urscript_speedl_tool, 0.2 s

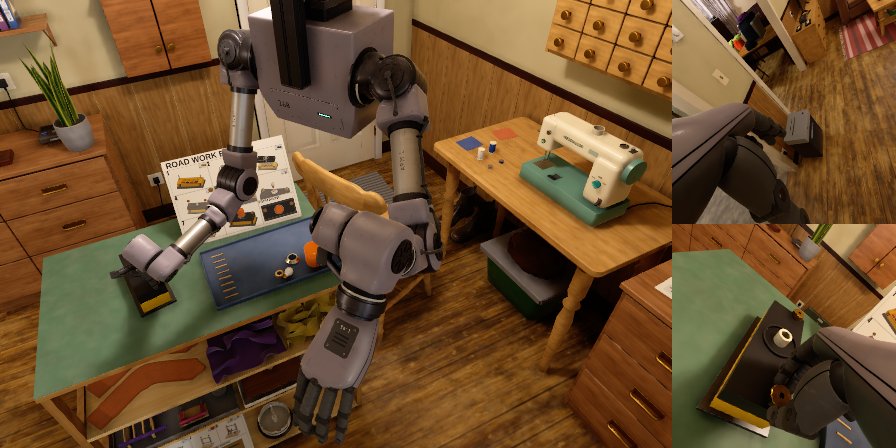R -583 952 893, 0 100 0, -46 0 89, 22, tips 14 27 124, 22 65 125, 5 64 126, -12 43 56, -28 40 51. L -38 580 328, 0 100 0, 57 0 82, 96, tips 15 12 123, 26 -105 124, 5 -106 125, -16 -106 122, -40 -102 103. Base. Camera 1050, -3 65 76, 100 5 0

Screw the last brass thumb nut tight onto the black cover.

speedl(in_tool([0.000, 0.000, -0.002, 0.01, 0.01, -0.74]), a=5) # right
rq_move(196) # right
set_thumb([0.001, -0.012, -0.003]) # right
set_index([0.000, 0.000, 0.000]) # right
set_middle([0.000, 0.005, -0.001]) # right
set_ring([0.000, 0.000, 0.000]) # right
set_little([0.000, 0.000, 0.000]) # right
speedl(in_tool([0.000, 0.000, 0.000, 0.00, 0.00, 0.00]), a=5) # left
rq_move(0) # left
set_thumb([0.000, 0.000, 0.000]) # left
set_index([0.000, 0.000, 0.000]) # left
set_middle([0.000, 0.000, 0.000]) # left
set_ring([0.000, 0.000, 0.000]) # left
set_little([0.000, 0.000, 0.000]) # left
set_base([0.000, 0.000, 0.00])
